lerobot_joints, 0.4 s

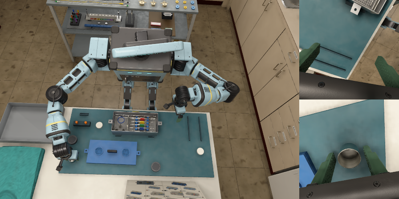R joints 103 45 -89 64 86 -79 19, 605 -396 35, 0 0 -100, 1 -100 0, 55. L joints 112 56 -69 135 102 -104 1, 347 226 228, 0 0 -100, -98 -19 0, 110. Torso joints 421. Base. Camera 892 14 1358, -48 4 -88, -2 100 5
{"right_j1.pos": 103.2, "right_j2.pos": 45.3, "right_j3.pos": -89.2, "right_j4.pos": 64.2, "right_j5.pos": 85.6, "right_j6.pos": -79.3, "right_j7.pos": 18.9, "right_grip.pos": 50, "left_j1.pos": 112.1, "left_j2.pos": 56.2, "left_j3.pos": -68.7, "left_j4.pos": 135.3, "left_j5.pos": 102.3, "left_j6.pos": -104.3, "left_j7.pos": 1.4, "left_grip.pos": 100, "t1.pos": 420.7, "forward.pos": 0.0, "left.pos": 0.0, "turn_left.pos": 0.0}

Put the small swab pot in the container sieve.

{"right_j1.pos": 103.2, "right_j2.pos": 45.3, "right_j3.pos": -89.2, "right_j4.pos": 64.3, "right_j5.pos": 85.6, "right_j6.pos": -79.3, "right_j7.pos": 19.0, "right_grip.pos": 35, "left_j1.pos": 112.1, "left_j2.pos": 56.2, "left_j3.pos": -68.7, "left_j4.pos": 135.3, "left_j5.pos": 102.3, "left_j6.pos": -104.3, "left_j7.pos": 1.4, "left_grip.pos": 100, "t1.pos": 420.7, "forward.pos": 0.0, "left.pos": 0.0, "turn_left.pos": 0.0}
